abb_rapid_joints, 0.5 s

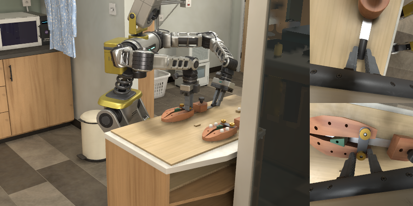R joints 104 49 -109 120 -86 78 -105, 375 -180 61, 0 0 -100, 11 99 0, 28. L joints 92 23 -106 81 -62 65 -70, 458 22 25, -20 -37 -91, -88 48 0, 17. Torso joints 377. Base. Camera 897 -1921 712, -35 88 -33, 93 37 1
T_ROB_R: MoveAbsJ [104.3,49.4,-109.1,119.7,-85.7,78.4,-105.2], vmax, fine, tool0;
T_ROB_R: g_MoveTo 28.4;
T_ROB_L: MoveAbsJ [91.8,23.3,-105.5,81.1,-61.7,65.2,-69.9], vmax, fine, tool0;
T_ROB_L: g_MoveTo 17.5;
Set_torso [376.8];
Set_base [0.0,0.0,0.0];

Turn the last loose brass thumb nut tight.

T_ROB_R: MoveAbsJ [104.6,49.4,-109.5,119.8,-85.7,78.1,-55.9], vmax, fine, tool0;
T_ROB_R: g_MoveTo 0.4;
T_ROB_L: MoveAbsJ [91.8,23.3,-105.5,81.0,-61.8,65.2,-70.1], vmax, fine, tool0;
T_ROB_L: g_MoveTo 11.8;
